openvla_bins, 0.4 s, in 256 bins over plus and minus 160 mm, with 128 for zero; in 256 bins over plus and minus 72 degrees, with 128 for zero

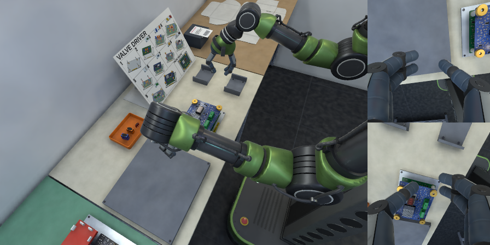R 150 -216 890, 5 59 81, 99 6 -10, 31, tips 0 -25 146, 12 24 146, -12 24 147. L -24 75 694, -10 52 85, 68 -59 44, 31, tips 0 24 146, 12 -24 146, -12 -24 146. Base. Camera 766, -5 -58 -81

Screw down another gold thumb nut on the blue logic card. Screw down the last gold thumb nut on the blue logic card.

done
